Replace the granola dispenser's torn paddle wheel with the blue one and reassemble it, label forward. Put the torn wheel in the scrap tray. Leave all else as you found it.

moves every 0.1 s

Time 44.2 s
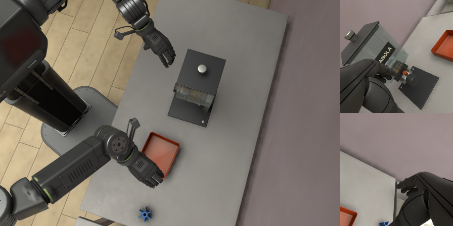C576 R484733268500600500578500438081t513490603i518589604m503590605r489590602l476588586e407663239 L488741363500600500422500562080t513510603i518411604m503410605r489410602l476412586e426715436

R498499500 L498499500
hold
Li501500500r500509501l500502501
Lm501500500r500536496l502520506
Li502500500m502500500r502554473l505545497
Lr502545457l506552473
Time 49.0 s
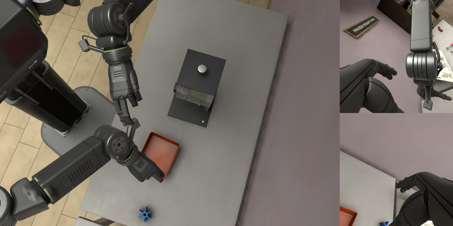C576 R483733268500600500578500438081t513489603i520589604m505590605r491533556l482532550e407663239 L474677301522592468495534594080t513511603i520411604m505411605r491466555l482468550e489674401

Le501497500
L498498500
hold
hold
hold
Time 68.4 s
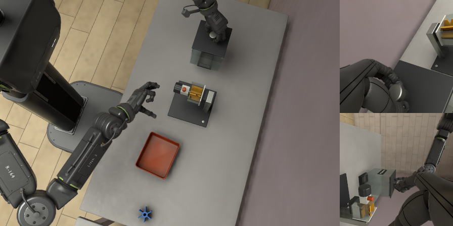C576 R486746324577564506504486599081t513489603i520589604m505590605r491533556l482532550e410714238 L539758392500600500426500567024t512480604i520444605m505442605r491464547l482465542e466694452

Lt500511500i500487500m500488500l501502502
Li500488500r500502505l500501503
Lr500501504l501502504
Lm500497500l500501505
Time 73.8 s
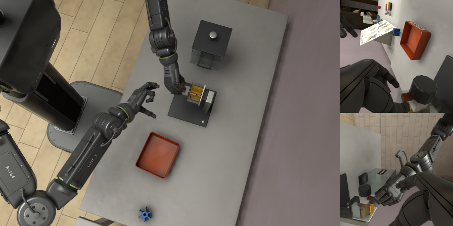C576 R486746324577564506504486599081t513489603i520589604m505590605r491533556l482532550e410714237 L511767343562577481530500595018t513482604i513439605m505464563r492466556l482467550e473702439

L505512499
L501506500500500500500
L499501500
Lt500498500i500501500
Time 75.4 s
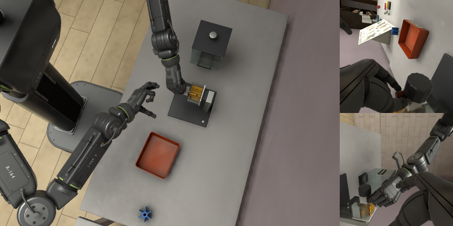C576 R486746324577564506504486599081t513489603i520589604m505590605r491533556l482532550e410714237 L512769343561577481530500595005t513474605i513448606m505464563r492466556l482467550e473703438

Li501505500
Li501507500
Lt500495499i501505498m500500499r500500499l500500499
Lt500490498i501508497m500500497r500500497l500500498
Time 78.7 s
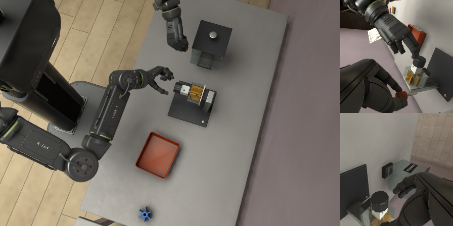C576 R498766347574557465524526594053t513507605i520573606m505573605r491534555l482533549e432731272 L512745376561576481530500595004t513473605i513451606m505462554r492465548l482466544e454685463

R519526510491504500500l500499501 L498494510
R519521498496502500500
R517518491498501500500
R512512492
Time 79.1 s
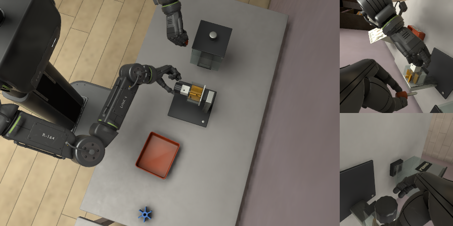C576 R505774348573554458527534590058t513504605i520574605m505574605r492534556l482532550e435732280 L512744378561577481530500595004t513473605i513451606m505462554r492465548l482466544e452686465

R506506495
hold
Rt500502500i500497500m500497500
Rt500504500i500495500m500495500
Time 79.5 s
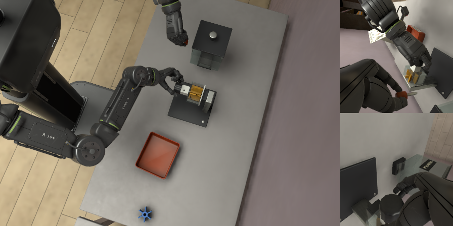C576 R507775347573554457528534590058t513504605i520574605m505574605r492534556l482532550e435732280 L512744379561577481530500595004t513473605i513451606m505462554r492465548l482466544e452686465

Ri500495500m500495500
Rt500504500i500495500m500495500
Rt500504500i500495500m500495500
Rt500504500i500495500m500495500
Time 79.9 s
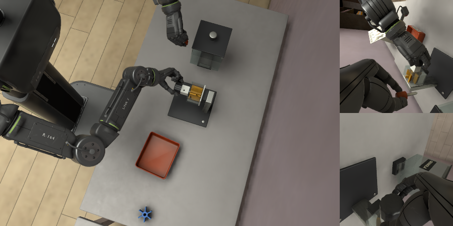C576 R507775347573554457528534590047t513509605i520568605m505568605r492534556l482532550e435732280 L512744379561577481530500595004t513473605i513451606m505462554r492465548l482466544e452686465

Rt500504500i500495500m500495500
Rt500504500i500495500m500495500
Rt500504500i500495500m500495500
Rt500504500i500495500m500495500
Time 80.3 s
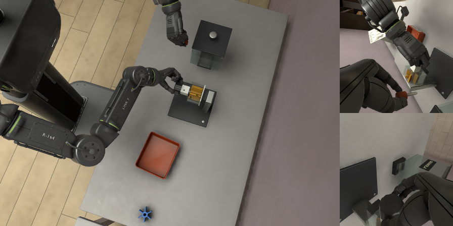C576 R507775347573554457528534590037t513512605i520562606m505562606r492534556l482532550e435732280 L512744379561577481530500595004t513473605i513451606m505462554r492465548l482466544e452686465

Rt500507499m500496499r500500499l500500499
Rt502524494i499489497m500489496r500500498l500500498
Rt504539485i498481494m499482492r500500497l501500498
Rt505542482i498479493m499480491l501500498 Lt502490497i501508497
Rt505543481i497477492m499478490r500500498l501501498
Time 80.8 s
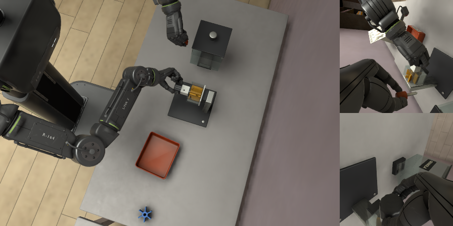C576 R507775347573554457528534590033t513515604i520561605m504561605r492534553l483532548e435732280 L512744379561577481530500595004t513473605i513451606m505462554r492465548l482466544e452686465

Ri497476492r500500498l501500498
Rr500500498l500500498
Rm501478491r500500498l500500498
hold
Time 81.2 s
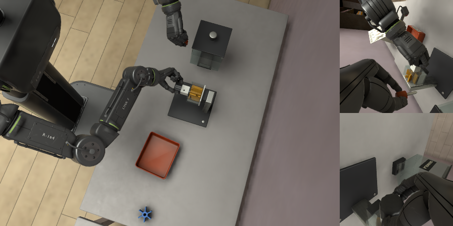C576 R507775347573554457527534590033t513515605i519561605m504560605r492534551l482533546e435732280 L512744379561577481530500595003t513473605i513451606m505462554r492465548l482466544e452686465

Rt504542481r500500498l500500498
hold
hold
Rr500501498l500501499
R498499499 L499499498
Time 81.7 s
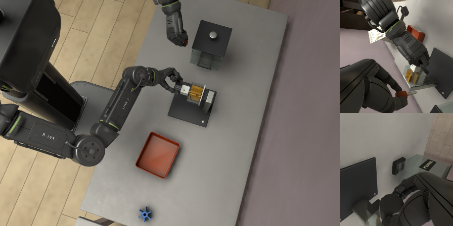C576 R507775347573554457528534590033t513515605i520561605m505560605r492534549l482533544e435732280 L512744379561577481530500595003t513473605i513451606m505462554r492465548l482466544e452686465

hold
hold
R498499499
hold
hold
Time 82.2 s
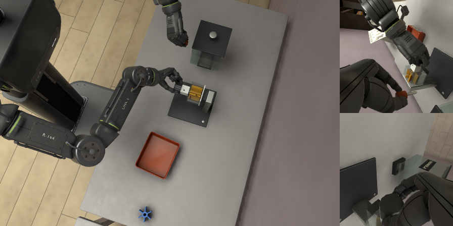C576 R506775347573554457527534590033t513515605i520561605m505560605r492534548l482534543e435732280 L512744378561577481530500595003t513473605i513451606m505462554r492465548l482466544e452686465

R498499498507500497500
R498499497515500495500
R498499497520500493500
R498499497522500493500
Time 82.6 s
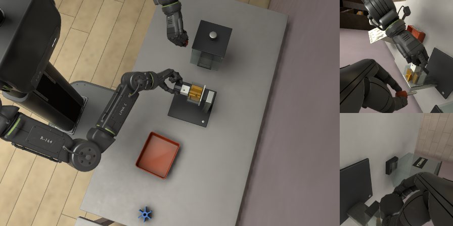C576 R506775347575556466529518594033t513515605i520561605m505561605r492534548l482534543e431735277 L512744378561577481530500595003t513473605i513451606m505462554r492465548l482466544e452686465

R498499497523500493500
R498499497523500493500
R498500497523500492500
R498500497523500492500
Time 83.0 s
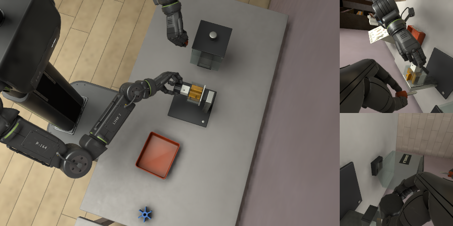C576 R506775347579557480529492595033t513515605i520561605m505560605r492534548l482534543e423741273 L512744378561577481530500595003t513473605i513451606m505462554r492465548l482466544e452686465

R497500497523500492500
R496500498522500492500
R489501500516500494500
R481502503510500495500e473518504
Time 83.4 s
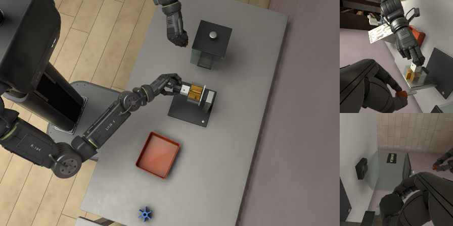C576 R505775347584554493528469591033t512515605i520561605m505561605r492534548l482534543e413749274 L512744378561577481530500595003t513473605i513451606m505462554r492465548l482466544e452686465

R474502506e476514502
R470501508e477513502
R468501509500500498500e476512503
R469501509e477511503 Lt500491497
